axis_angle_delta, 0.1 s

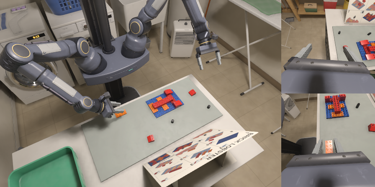R 407 -126 925, 3 73 -68, 100 -3 1, 38. L 458 450 1003, 75 -14 -64, -18 -98 0, 110. Base. Camera 909 -254 1748, -52 27 -81, 49 87 -2

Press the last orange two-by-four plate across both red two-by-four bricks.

right position: 0.0 -2.1 -1.6; rotation: -0.59 0.80 0.10 0.2
left position: 0.0 0.0 0.0
base: 0.0 0.0 0.0
